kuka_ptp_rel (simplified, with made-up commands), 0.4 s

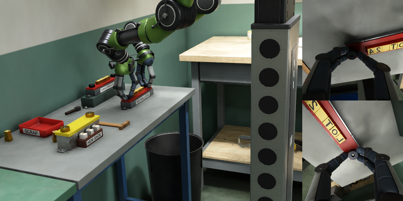R joints -8 11 66 24 -108 38, 449 -126 52, 1 0 -100, 88 -48 1, 20, tips 0 -19 146, 12 17 147, -12 17 147. L joints -15 7 71 40 -83 79, 451 47 52, 0 0 -100, -33 -94 0, 20, tips 0 19 146, 12 -17 147, -12 -19 148. Torso joints 833. Base. Camera -350 1433 519, 43 -85 -30, -90 -43 -6

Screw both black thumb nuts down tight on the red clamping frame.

R: PTP_REL {A1 -0.43, A2 0.20, A3 -0.23, A4 -1.47, A5 -0.81, A6 -2.46}
R: GRIP(1.5)
R: SET_thumb({thumb_x 0.0, thumb_y 10.7, thumb_z -5.4})
R: SET_index({index_x 0.0, index_y -9.4, index_z -4.5})
R: SET_middle({middle_x 0.0, middle_y -7.9, middle_z -4.6})
L: PTP_REL {A1 -0.03, A2 -0.56, A3 0.66, A4 0.19, A5 1.69, A6 2.26}
L: GRIP(1.3)
L: SET_thumb({thumb_x 0.0, thumb_y -12.7, thumb_z -6.2})
L: SET_index({index_x 0.0, index_y 9.9, index_z -4.3})
L: SET_middle({middle_x 0.0, middle_y 9.7, middle_z -4.9})
